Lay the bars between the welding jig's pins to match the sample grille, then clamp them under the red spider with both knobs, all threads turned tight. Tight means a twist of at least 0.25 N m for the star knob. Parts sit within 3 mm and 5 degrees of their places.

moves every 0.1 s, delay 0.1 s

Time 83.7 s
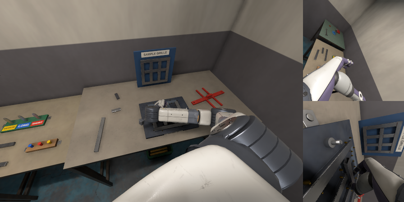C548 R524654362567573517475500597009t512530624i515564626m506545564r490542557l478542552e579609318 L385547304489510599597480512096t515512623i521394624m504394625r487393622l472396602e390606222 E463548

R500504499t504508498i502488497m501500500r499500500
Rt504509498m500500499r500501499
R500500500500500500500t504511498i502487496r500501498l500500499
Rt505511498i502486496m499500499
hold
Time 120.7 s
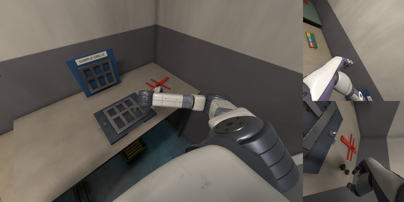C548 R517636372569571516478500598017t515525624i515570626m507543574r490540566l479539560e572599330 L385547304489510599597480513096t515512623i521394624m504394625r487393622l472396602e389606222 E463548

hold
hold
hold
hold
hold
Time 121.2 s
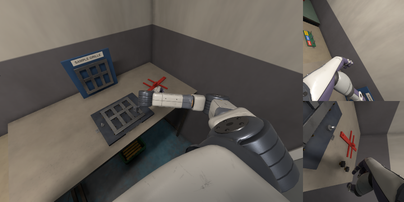C548 R518636372569571516478500598017t515525624i515570626m507543574r490540566l479539560e572600330 L385547304489510599597480512096t515512623i521394624m504394625r487393622l472396602e390606222 E463548

R499500507t500498500i500501500
R497500516500498500500
R494500528500495500500t500498500i500501500
R493500539499490501500
R492500549499485502500
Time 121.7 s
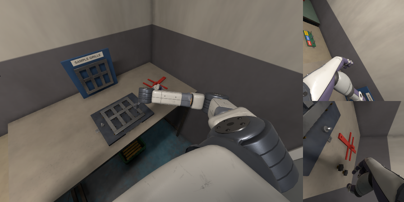C548 R516636382568571520472500596020t515523624i515571626m507543574r490540566l479539560e571598332 L385547304489510599597480513096t515512623i521394624m504394625r487393622l472396602e390606222 E463548

R491499556499481502500
R490499559500479502500
R490500559500479502500
R490500559500479502500e498487508
R490501560500479502500
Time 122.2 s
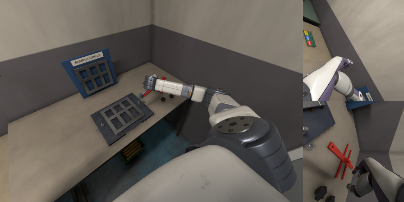C548 R510636411557573539442501582020t515522624i515571626m507543574r490540566l479539560e571592335 L385547304489510599597480513096t515512623i521394624m504394625r487393622l472396602e390606222 E463548

R491505557499479502500
R492513551499480502500
R494520540500485502500
R495526527501490502500
R497525512
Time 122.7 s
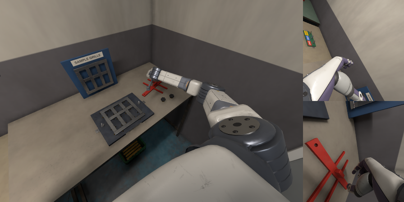C548 R506643434542574552422500563020t515522624i515571626m507543574r490540566l479539560e563591338 L385547304489510599597480513096t515512623i521394624m504394625r487393622l472396602e390606222 E463548

R499519504
R500510500500499500500
hold
hold
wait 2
R500504501
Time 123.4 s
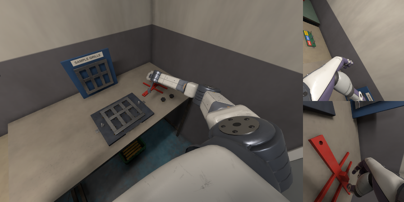C548 R506648435541574553421500561020t515522624i515571626m507543574r490540566l479539560e562593338 L385547304489510599597480512096t515512623i521394624m504394625r487393622l472396602e390606222 E463548

R500509502
R499514502500499500500
R500516501
R500514501
R500510501
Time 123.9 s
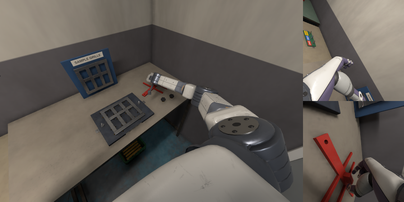C548 R506654436541574553421500561020t515522624i515571626m507543574r490540566l479539560e559595337 L385547304489510599597480513096t515512623i521394624m504394625r487393622l472396602e390606222 E463548

R499505500
hold
hold
Rt500505500i500494500
hold
Rt500505500i500494500
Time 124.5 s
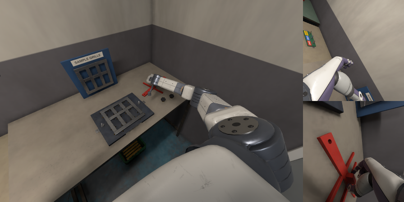C548 R506655436541574553421500561016t515524624i515569626m507543574r490540566l479539560e558596337 L385547304489510599597480512096t515512623i521394624m504394625r487393622l472396602e390606222 E463548

Rt500504500i501494500
Rt500504500i501494500
Rt500504500i501494500
Rt500504500i500494500
Rt500504500
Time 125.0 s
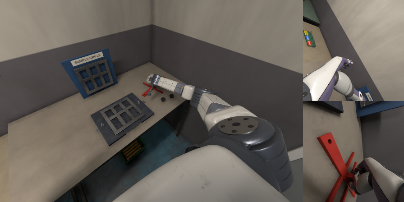C548 R506655436541574553421500561006t515531624i516560626m507543574r490540566l479539560e558596337 L385547304489510599597480512096t515512623i521394624m504394625r487393622l472396602e390606222 E463548

Rt500505499i501493498
Rt502518494i504480492m500500497r500500498l500501498
Rt503530487i506470484r500500497l501500497
Rt504533484i507466481m500500497
R500499500t504534484i506465481m500500497r500500497l501501497
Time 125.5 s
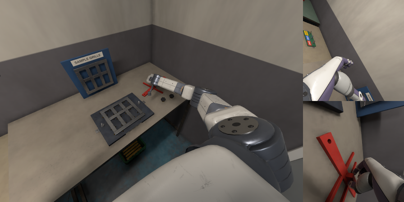C548 R506655436541574553421500561002t516533624i516557626m507543571r490540563l479539557e558596337 L385547304489510599597480512096t515512623i521394624m504394625r487393622l472396602e390606222 E463548

R500495500i507466481m500500497r500500497l501500497
R500488500m500500497
R500478500t504534484m500500497r500500497l500500498
R498470498
R493463491m500500497r500501497l500501498
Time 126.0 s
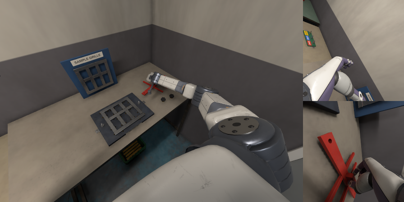C548 R506649435541574553421500561002t516533624i516557626m507544567r490540559l479540554e561593338 L385547304489510599597480512096t515512623i521394624m504394625r487393622l472396602e390606221 E463548

R487462482500501500500e512488503
R478469470500502500500m500500497l500501498e508493502
R471481461500503500500
R465491455500504500500m500501498r499501499
R464496453500504500500
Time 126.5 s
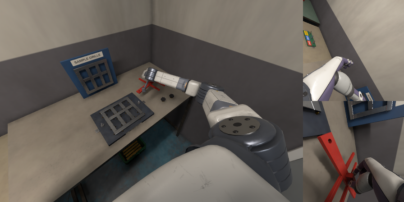C548 R495636421542574552423500563003t516533624i516557626m507544564r490541557l479541551e563592338 L385547304489510599597480512096t515512623i521394624m504394625r487393622l472396602e390606222 E463548

R464499453500504500500
R465499453500504499500t503534484r500501499l500501499
R465498453500504500500e477511498
R465499453500504500500
R465499454500504500500
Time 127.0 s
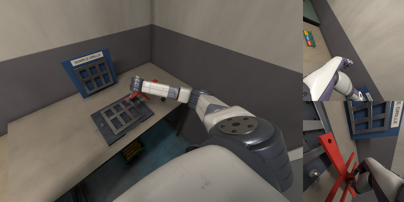C548 R478636398545574549427499569003t515533624i516557626m507545563r490542556l478542551e554599336 L385547304489510599597480512096t515512623i521394624m504394625r487393622l472396602e390606222 E463548

R465499453499504499500
R465499453499504499500
R465499454500503500500
R466499456500503500500e464510492
R468500458500503500500e464508491
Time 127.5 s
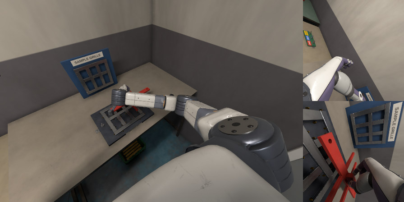C548 R461637375548575546431500573003t515533624i516557626m507545563r490542556l478542551e537606332 L385547304489510599597480513096t515512623i521394624m504394625r487393622l472396602e390606222 E463548

R472501462500503500500e467507490
R475504466500502500500e471508489
R481506474
R486508481500501500500
R492510489
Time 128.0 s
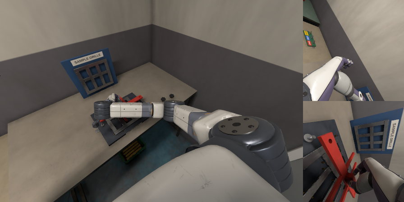C548 R450639360550574544434500575003t515533624i516557626m507545563r490542556l478542551e525609328 L385547304489510599597480513096t515512623i521394624m504394625r487393622l472396602e390606222 E463548

R496510494
hold
R500501499
hold
hold
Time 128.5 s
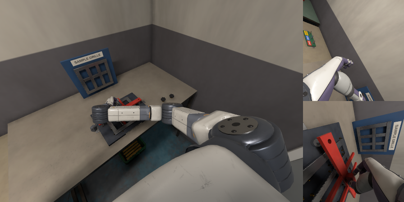C548 R449642359550575544434500575003t515533624i516557626m507545563r490542556l478542551e524610326 L385547304489510599597480512096t515512623i521394624m504394625r487393622l472396602e390606222 E463548

R500500500
R500501500500498500500
R500502500
hold
R500501499
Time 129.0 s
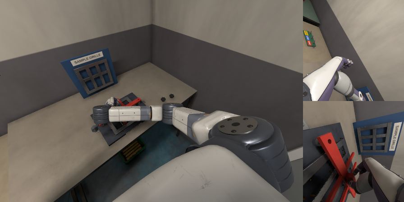C548 R449643359549575545433500574003t515533624i516557626m507545563r490542556l478542551e524610326 L385547304489510599597480512096t515512623i521394624m504394625r487393622l472396602e390606222 E463548

R500503499
R500504499
R500504500
R500504500
R500505500
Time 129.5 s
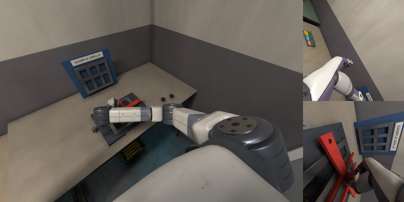C548 R449645359549575545433500574003t515533624i516557626m507545563r490542556l478542551e525611325 L385547304489510599597480512096t515512623i521394624m504394625r487393622l472396602e390606222 E463548

R500505499
R500504499
R500505499
R500505500
R500504499
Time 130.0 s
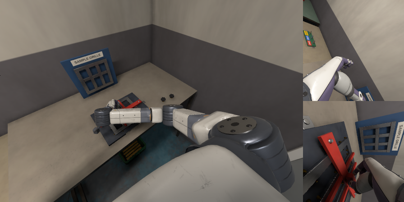C548 R449648359549575545433500574003t515533624i516557626m507545563r490542556l478542551e525612325 L385547304489510599597480512096t515512623i521394624m504394625r487393622l472396602e390606222 E463548

hold
R500500499
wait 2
R500500500t501518494i503482493
R500499500t501500500i500499500
R500493500t500498500i500502500
R502485501t500496500i500504500
